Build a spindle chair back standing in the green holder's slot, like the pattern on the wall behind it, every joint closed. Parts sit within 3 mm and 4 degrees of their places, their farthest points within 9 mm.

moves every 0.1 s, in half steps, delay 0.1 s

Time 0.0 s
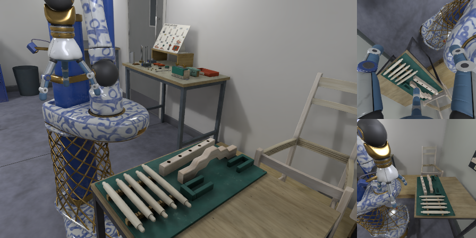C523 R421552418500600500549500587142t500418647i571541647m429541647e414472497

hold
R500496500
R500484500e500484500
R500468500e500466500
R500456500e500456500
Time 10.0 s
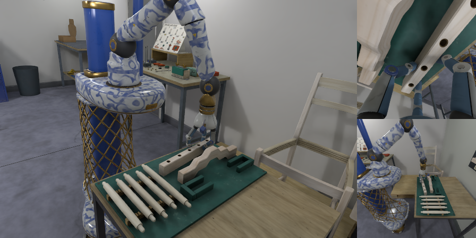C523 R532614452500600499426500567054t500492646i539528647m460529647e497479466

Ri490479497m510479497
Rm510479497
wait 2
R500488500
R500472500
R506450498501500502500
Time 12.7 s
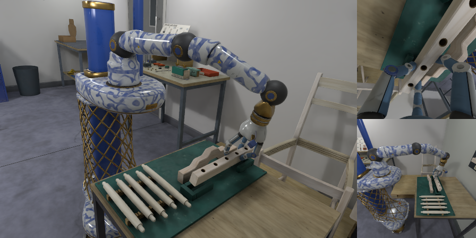C523 R561604423482597516436476573053t500492646i539527647m460528647e507520455

R497500502
R494506505
R494512505498500501500
R495516506498502501500
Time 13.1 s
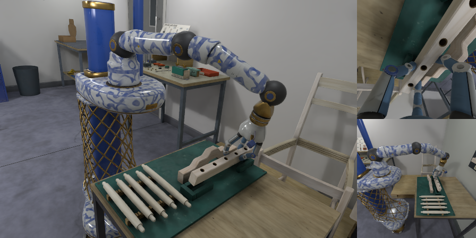C523 R561604423482597516437476573053t500492646i539527647m460528647e507519455

R499516506
R501514502
R502510503
R504504502502500499500
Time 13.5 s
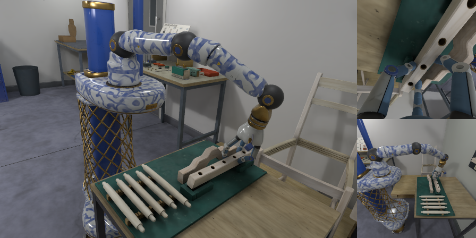C523 R560608424481597516437476574050t500491646i536527647m463527647e507520455

R504502499503500498500
R502502496502500496500
R502502496497498492500
R499502498490498490500
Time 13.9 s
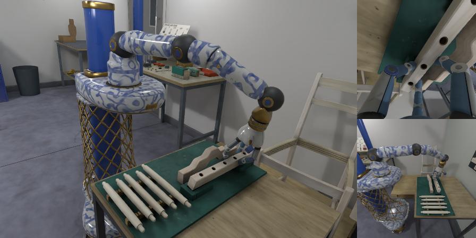C523 R561609424483597517437476574048t500491646i534526647m465527647e507521455

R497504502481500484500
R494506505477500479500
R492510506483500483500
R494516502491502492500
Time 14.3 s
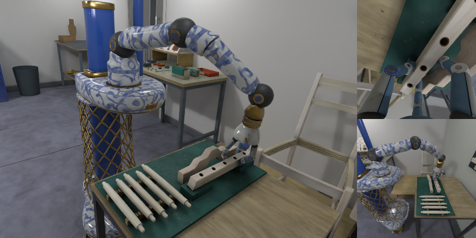C523 R560610424493600506434491575048t500491646i534527647m466527647e504507455

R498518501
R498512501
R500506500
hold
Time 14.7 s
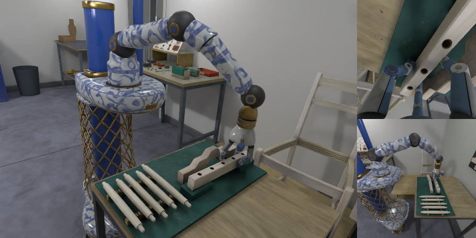C523 R560613425497600502435496576047t500491646i533526647m466527647e503504455

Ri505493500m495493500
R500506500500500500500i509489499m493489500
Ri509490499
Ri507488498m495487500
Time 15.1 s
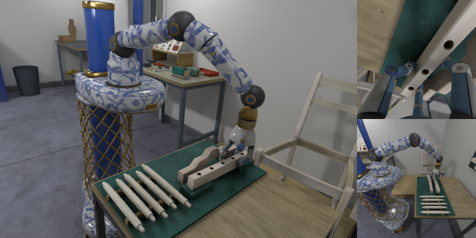C523 R560613424497600502434497575050t500493645i537529647m465529646e503504455

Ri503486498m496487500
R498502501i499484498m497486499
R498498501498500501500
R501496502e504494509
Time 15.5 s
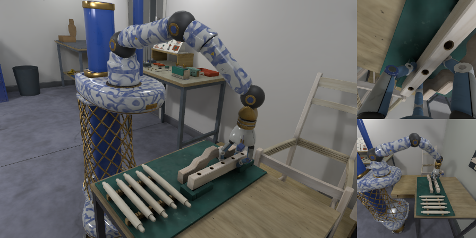C523 R560613424497600502434496575051t500493645i537529645m465529646e503504455

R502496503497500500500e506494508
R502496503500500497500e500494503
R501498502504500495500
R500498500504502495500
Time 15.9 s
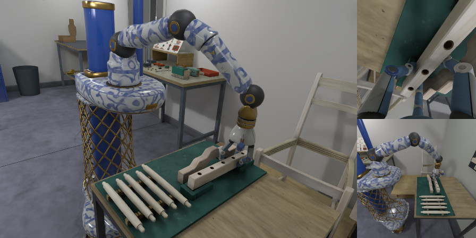C523 R560613425499600502434498575051t500493645i537529645m465529646e503503455

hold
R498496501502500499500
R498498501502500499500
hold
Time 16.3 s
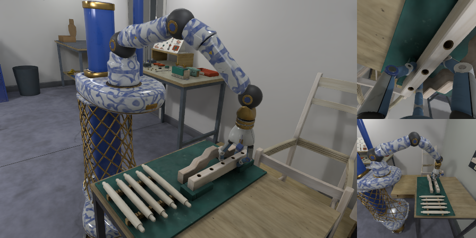C523 R560613425501600504434498575050t500493645i538529646m465529646e502502454

R500498500500500500500
hold
hold
Rt500491503i512507500m486508500
Rt500486503i517510499m483510499
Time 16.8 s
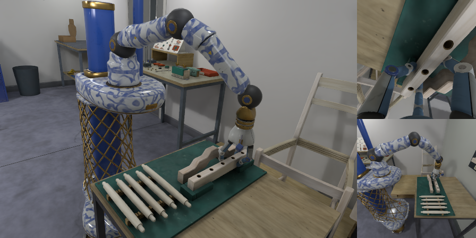C523 R560613425502600504434498575051t500493645i538529646m465529646e502502454

Rt500483504i517510499m483510499
R500500500500500500500t500493502i509504499m491504499
Rt500502500i498496501m501497501
Rt500508498i495493501m504492501
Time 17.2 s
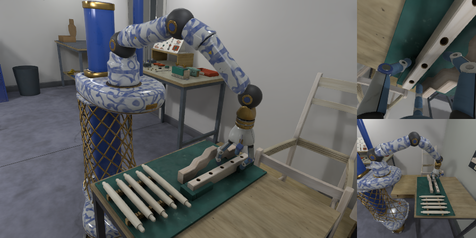C523 R560613425502600504434498575086t500479649i554538645m447538645e502502454

R497500500t500512496i494493501m505493501
Rt500513496
Rt500515495m502498500
Rt500518493i498497500m502497500
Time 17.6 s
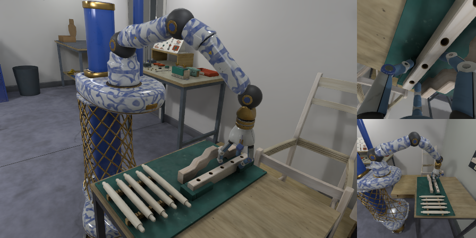C523 R560613424502600504434498575072t500485648i549531646m452532646e502502454

Rt500520491i496495501m503495501
Rt500521489i495493501m503493501
R495498504t500504498i501497500m501495500
R495484506i501497500m506492500
R493466508m509491500
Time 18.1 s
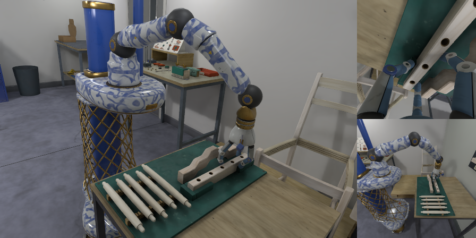C523 R561612424502600504434498575071t500486649i549531646m452532647e502502454

R494448505m510492500
R495440504m510493500
R497442502m510494500
R500452500501504502500m510494500
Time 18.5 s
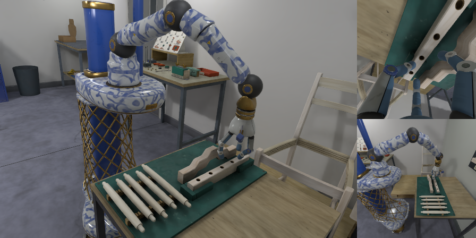C523 R559603426502600504434498576059t500490647i550529646m462522647e499495455

R500472500501526502500m510494500
R500490500501550502500t500492500i497498500m501499500
R498500501502576503500t500488498i492495500m503498498
R500500500504594505500t500484500i474485500m504497500
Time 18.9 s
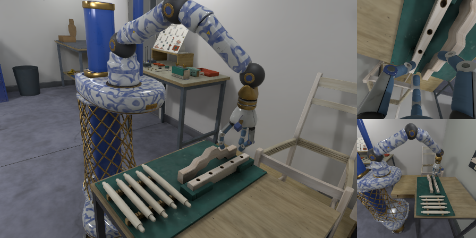C523 R559596426502600504449497586051t500489647i549529646m472516647e498490457

R501500502502602506500
R500500500502602506500t500494501
R500500500502602506500e520498527
R500498500502604506500m501500500
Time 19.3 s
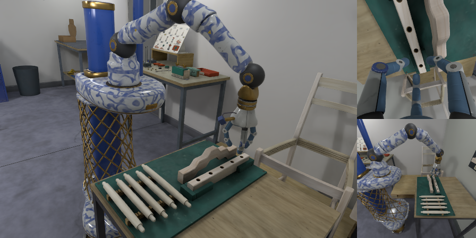C523 R559596426502600504518495598041t500473646i526515647m475514647e501490461

R500498500502604506500
R500500500502604506500
R500500500502602506500
R500500500502602506500
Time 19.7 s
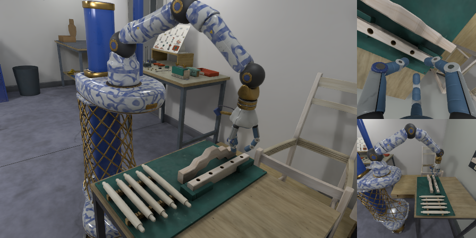C523 R559596426502600505581496558039t500473647i524514646m476514647e505490466

R500500500502604506500
R500500500501604504500
R500500500501602504500e515504524
R497500500504600505500
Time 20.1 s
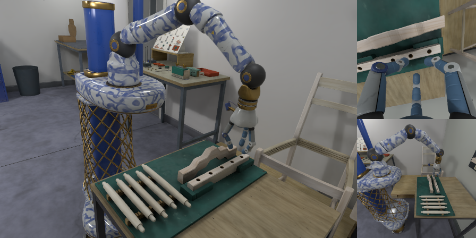C523 R560596426501600505599499486039t500473647i524514646m476514647e508491471

R500500500504590505500
R499500498501576504500
R491498494500552503500e507500517
R482496489498532501500
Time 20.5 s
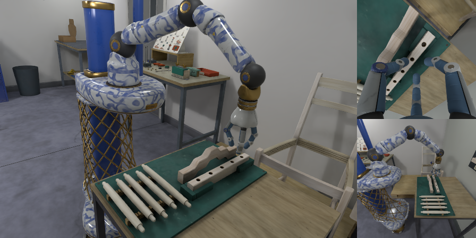C523 R559596426501600505570503429039t500473647i524514646m476514647e511492474

R470494480497528502500
R461490474496532501500
R451490471496536501500
R443492470495538504500
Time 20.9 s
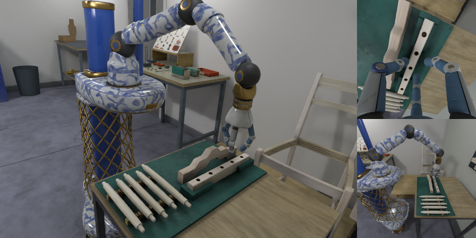C523 R554595422502600503550501414039t500473647i524514646m476514647e511490475

R438492466495538504500
R435494466495538504500
R432498465495540504500
R433504467495540504500
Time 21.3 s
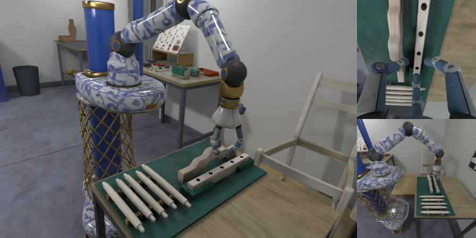C523 R541594415500600499524499403039t500473647i524514646m476514647e508486475

R441512471494538502500
R447518475494538502500
R451518477494540502500
R451514477494540502500
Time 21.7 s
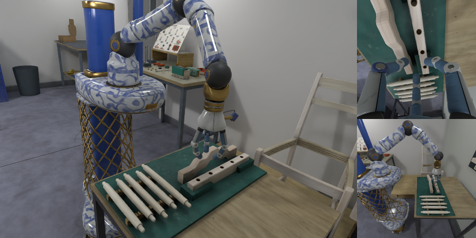C523 R528596409498600496496496400039t500473647i524514646m476514647e506485473

R449510475494538502500
R448506474494538502500e505512496
R448512474495538504500e506516495
R449516475495538504500
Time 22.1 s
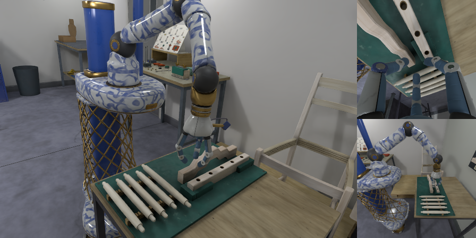C523 R517598404495600493467491406039t500473647i524514646m476514647e506487471

R448518474492538503500
R447516475492540503500
R449516475494538502500
R456516478494536502500
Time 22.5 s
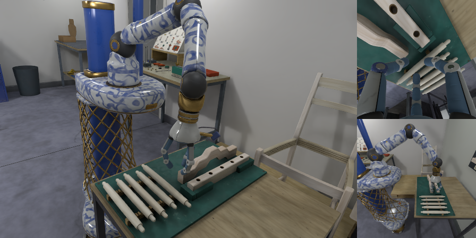C523 R506602398491599490442487420039t500473647i524514646m476514647e507491469

R469516485494528502500
R480514493495518504500
R490510497498508501500
hold
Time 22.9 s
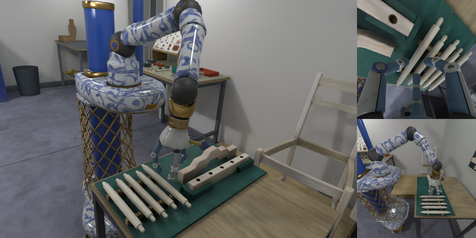C523 R499606395487598489427483434039t500473647i524514646m476514647e508495466

R500500500500500500500
R500498500
R500500500
R499512498
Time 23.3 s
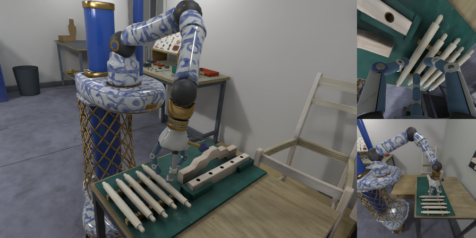C523 R499606395487599489426483435039t500473647i524514646m476514647e508495466

R496526498
R494536495
R494540495
R496532495
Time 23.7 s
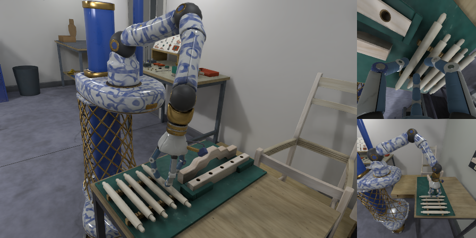C523 R498612394487599489426483435039t500473647i524514646m476514647e508499463

R497520500
R497508500
hold
hold
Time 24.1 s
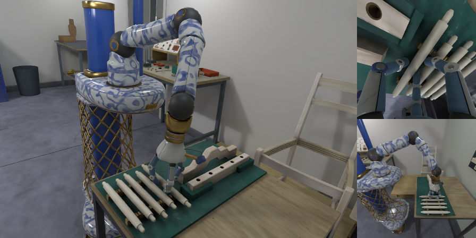C523 R497616394487599489426483435039t500473647i524514646m476514647e508501462

hold
Rt500505500i495497500m505497500
Rt500511500i491495500m510495500
Rt500504499i497498499m503498499
Rt500510495i487492493m513492493
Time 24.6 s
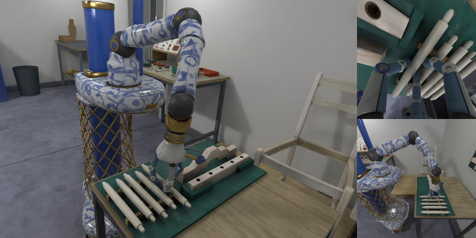C523 R497616393487599489426483435028t500478647i519512647m481512647e508501462

Rt500520489i477485484m523485484
Rt500526485i472482479m528482479
R500490500496500498500i478484483m522484483
R500476500492498493500t500527485i482485486
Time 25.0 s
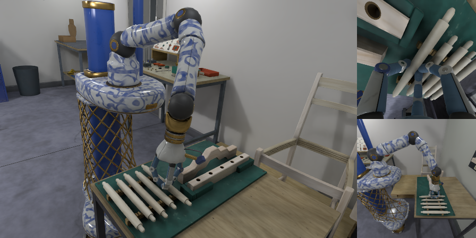C523 R497615393487599489426483435012t500479646i506509640m494509640e508501462

R506458505486498491500
R518442514481500491500i483484486
R535426521476502491500e504434569
R546414528470502490500e503430585
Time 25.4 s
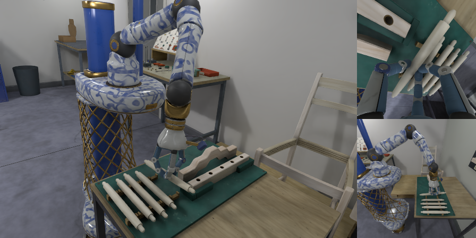C523 R500606395493597477426480436012t500479645i505509641m494509641e506491466

R551408535469502488500
R554406540467502485500
R555410541467500482500
R556414543466496481500
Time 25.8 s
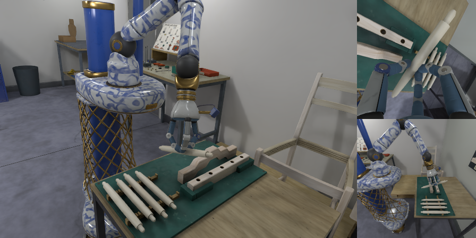C523 R512586402503589455422474443012t500479645i505509641m494509641e504475485

R555424541469494478500
R555430537471494477500
R550440528471492474500
R548454522473490473500
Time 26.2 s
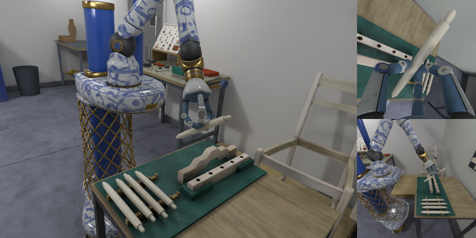C523 R524570409519575436420474446012t500479645i505509641m494509641e490459493

R543470511473488470500
R536488505476486471500
R532504499479484468500
R526516495479482468500
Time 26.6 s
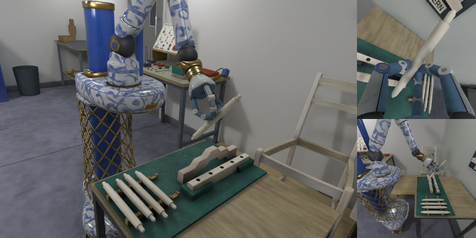C523 R533564411538556426420480443012t500479645i505509641m494509641e483457486

R524524492480482470500
R521530495482482469500
R520534500482482469500
R518536507482484469500e556588444
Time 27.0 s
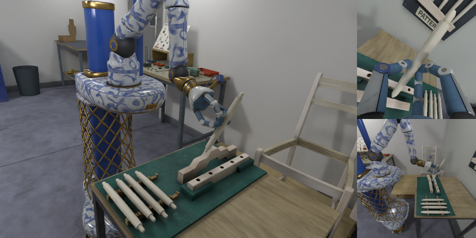C523 R539568411558535426424490436012t500479645i505509641m494509641e489466474

R517534513482484469500e553594451
R516530518482484469500e547596456
R512524516484486472500e535586464
R507518512487490480500
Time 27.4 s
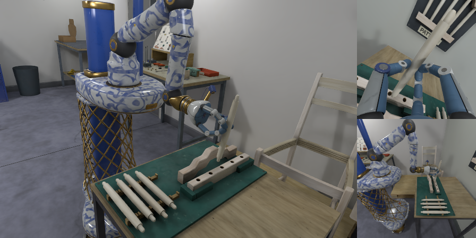C523 R543574414571511431431498428012t500479645i505509641m494509641e499484463

R502510509493494488500
hold
R500500500499498498500
hold
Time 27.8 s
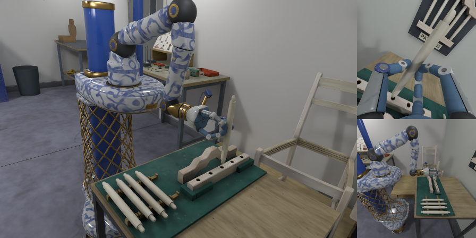C523 R544576415575503433433500425012t500479645i505509641m494509641e503493460

hold
R500506500497500502500
R500514500494500502500
R500522500
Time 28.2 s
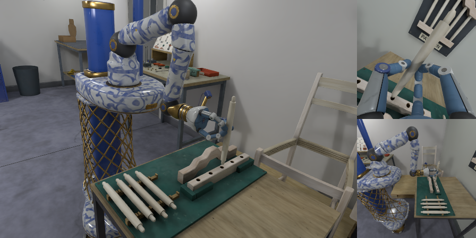C523 R544577415575502434434498425012t500479645i505509641m494509641e503494460

R497524500
R497520500498502501500
R498514501
hold
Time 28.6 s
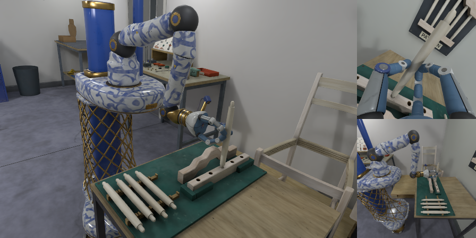C523 R543581415574501433433497426012t500479645i505509641m494509641e504500458

R500508500
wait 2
Rt500523488i485487488m515487488
Rt500512495i496494497m504494497
Rt500499500i511503504m489503504
Rt500494501i516506505m483506505
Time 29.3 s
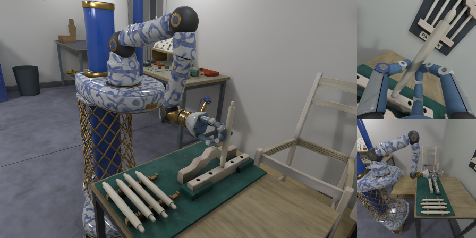C523 R543581415574501433433497426013t500479646i507510641m495510641e505500458

Rt500493501i518506505m482506505
Rt500494501i515503504m486503504
Rt500498500i506500501m494500501
Ri500499500m499499500
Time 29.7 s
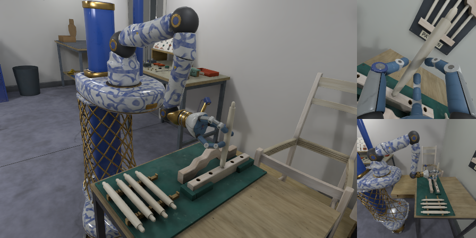C523 R543582415574501433433497426041t500472647i525515647m476515647e505501458

R494500505502500503500t500501500
R485498513509500508500i498499500
R479500518516502515500
R475502516520508520500
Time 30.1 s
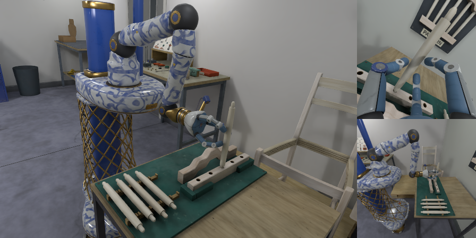C523 R541582417574507433433497426039t500473647i524514647m476514646e504498459

R471508511522512523500
R470512507523512525500e481440524
R467514499525514527500
R465514493526514528500
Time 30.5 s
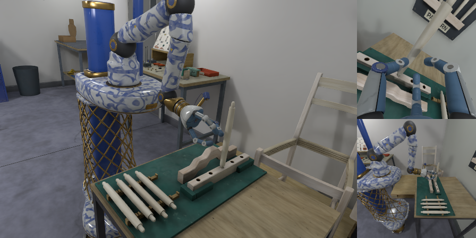C523 R535585419566530431428497431038t500473647i523513647m476514646e500487462

R460516487529512529500
R459518481529512529500
R458518476527510530500
R456518470527510530500
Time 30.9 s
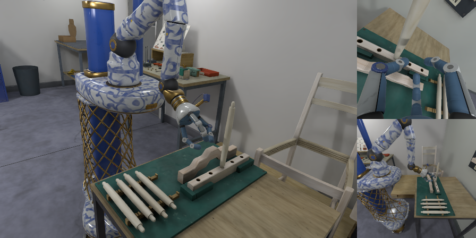C523 R526589416551555434423495437038t500473647i523513647m476514646e493475466

R454520464527508530500
R451522461529506529500
R451524457529506529500
R448524454529506529500
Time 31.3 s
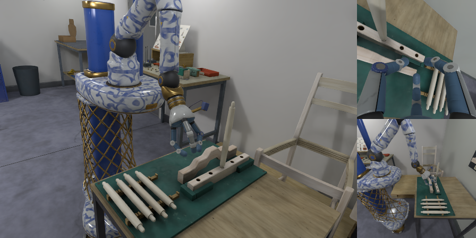C523 R516594409534576444421490439038t500473647i523513647m476514646e486469465

R448524449530504527500
R446524448532502526500
R445524449535500524500
R446524450535498521500
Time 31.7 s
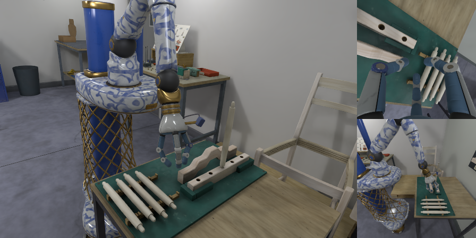C523 R504600398516591462422488439038t500473647i523513647m476514646e480470458

R446522453535498517500
R451520457531498512500
R459516465525496507500
R474512475520496503500
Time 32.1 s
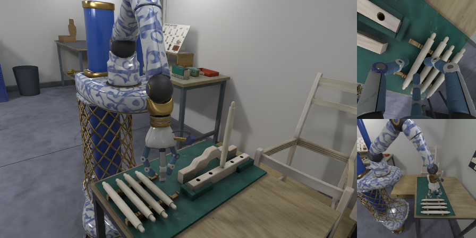C523 R492605389505599487424495435038t500473647i523513647m476514646e467480443

R485506486513498500500
hold
hold
R500500500500500500500
